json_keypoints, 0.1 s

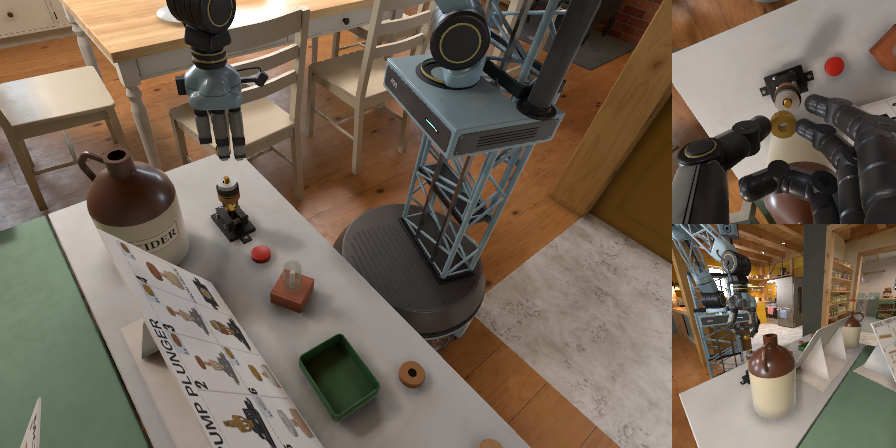R 648 94 236, 1 0 -100, 7 100 0, 26, tips 0 -26 177, 30 30 178, 0 23 180, -30 -26 124. Camera 710 849 767, -29 -63 -72, -94 34 7
{"arm": {"points": [647.0, 94.0, 356.1, 646.1, 71.3, 236.1, 649.1, 117.0, 236.2], "thumb": [0.0, -26.2, 176.7], "index": [30.3, 30.3, 177.8], "middle": [0.0, 22.9, 179.6], "ring": [-30.3, -26.3, 124.3]}}

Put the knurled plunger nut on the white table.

{"arm": {"points": [634.9, 74.4, 385.5, 629.4, 59.6, 265.5, 640.9, 88.3, 265.4], "thumb": [0.0, -18.0, 174.1], "index": [30.3, 29.9, 177.9], "middle": [0.0, 8.5, 174.7], "ring": [-30.3, -26.4, 124.8]}}
